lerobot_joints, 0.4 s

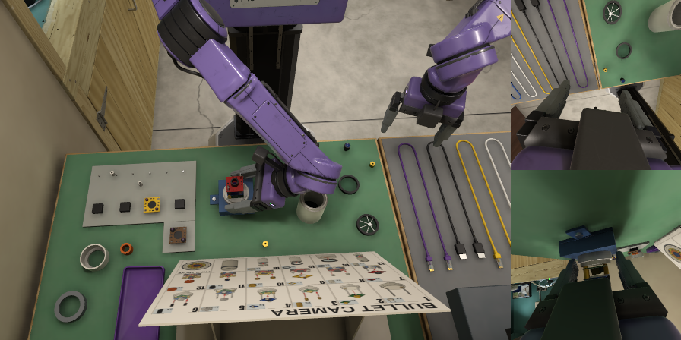R joints 100 -14 38 61 -23 -125 24, 491 -110 42, -15 -78 -61, 98 -18 0, 72. L joints 145 52 35 119 -42 -84 48, 440 253 174, 0 0 -100, -39 -92 0, 94. Torso joints 766. Base. Camera 833 -86 796, -46 3 -89, 6 100 0
{"right_j1.pos": 99.7, "right_j2.pos": -13.9, "right_j3.pos": 37.7, "right_j4.pos": 61.4, "right_j5.pos": -23.0, "right_j6.pos": -124.7, "right_j7.pos": 24.5, "right_grip.pos": 76, "left_j1.pos": 144.7, "left_j2.pos": 52.3, "left_j3.pos": 34.8, "left_j4.pos": 118.5, "left_j5.pos": -41.9, "left_j6.pos": -83.7, "left_j7.pos": 48.1, "left_grip.pos": 100, "t1.pos": 765.8, "forward.pos": 0.0, "left.pos": 0.0, "turn_left.pos": 0.0}

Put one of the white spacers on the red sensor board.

{"right_j1.pos": 104.7, "right_j2.pos": -13.2, "right_j3.pos": 39.6, "right_j4.pos": 63.9, "right_j5.pos": -19.7, "right_j6.pos": -124.8, "right_j7.pos": 24.8, "right_grip.pos": 76, "left_j1.pos": 144.7, "left_j2.pos": 52.3, "left_j3.pos": 34.8, "left_j4.pos": 118.6, "left_j5.pos": -41.9, "left_j6.pos": -83.7, "left_j7.pos": 48.1, "left_grip.pos": 100, "t1.pos": 765.9, "forward.pos": -0.1, "left.pos": 0.0, "turn_left.pos": 0.0}
